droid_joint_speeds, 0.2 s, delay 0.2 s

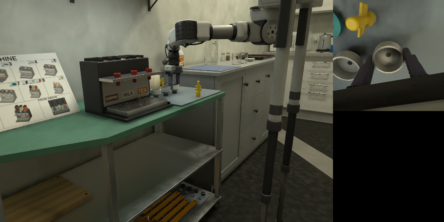R joints -58 92 100 108 90 80 -49, 715 40 852, -1 -1 -100, 0 -100 1, 55. Torso joints 649. Base. Camera -147 1172 1103, 61 -74 -27, -78 -63 -3

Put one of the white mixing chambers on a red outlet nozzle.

[-0.03, 0.11, -0.13, 0.04, -0.14, 0.09, 0.01, 0.59, 0.000, 0.000, 0.000, 0.00]
